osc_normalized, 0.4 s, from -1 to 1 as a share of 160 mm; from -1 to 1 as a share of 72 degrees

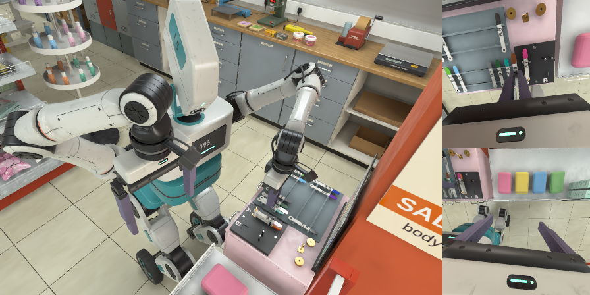R 336 -285 307, 0 0 -100, 0 -100 0, 128. L 400 72 70, -1 1 -100, 16 -99 -1, 10. Base. Camera 645 -452 785, -51 54 -67, 69 72 6

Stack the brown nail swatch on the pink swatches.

[0.000, 0.000, 0.000, 0.000, 0.000, 0.000, -1.00, 0.048, -0.181, -0.065, 0.000, 0.000, 0.000, 0.99, 0.000, 0.000, 0.000]
